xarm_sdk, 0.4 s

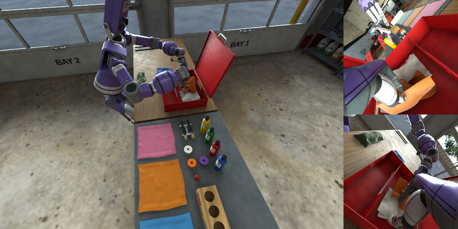R 472 -342 1063, 24 0 -97, 0 100 0, 21, tips 15 22 124, 15 72 126, 7 43 74, -10 40 66. L 566 -95 962, 25 -9 -96, 0 100 -9, 0, tips 14 -39 124, 17 -54 125, 6 -45 63, -10 -43 55. Base. Camera 262 -1125 1734, 10 64 -76, 98 -18 -2
right.set_servo_cartesian([472.4, -341.6, 1063.4, -179.8, 14.1, 180.0])
right.set_gripper_position(186)
right.move_thumb(14.8, 21.8, 124.1)
right.move_index(15.0, 72.1, 125.5)
right.move_middle(6.5, 43.4, 73.8)
right.move_ring(-10.1, 40.1, 65.9)
left.set_servo_cartesian([566.5, -95.3, 962.3, -174.4, 14.4, -178.7])
left.set_gripper_position(0)
left.move_thumb(14.0, -38.6, 123.9)
left.move_index(16.5, -53.7, 125.0)
left.move_middle(6.4, -44.8, 62.6)
left.move_ring(-10.1, -43.1, 55.4)
base.move(0.0, 0.0, 0.0)

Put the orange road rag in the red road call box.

right.set_servo_cartesian([472.3, -341.5, 1063.2, -179.8, 14.1, 180.0])
right.set_gripper_position(185)
right.move_thumb(15.0, 21.6, 124.5)
right.move_index(14.9, 71.5, 125.5)
right.move_middle(6.5, 43.3, 73.3)
right.move_ring(-10.1, 40.0, 65.5)
left.set_servo_cartesian([566.8, -73.0, 939.2, -175.0, 14.2, -178.9])
left.move_thumb(15.6, -46.0, 121.6)
left.move_index(17.9, -45.2, 122.0)
left.move_middle(6.4, -44.8, 62.5)
left.move_ring(-10.1, -43.1, 55.3)
base.move(0.0, 0.1, 0.0)
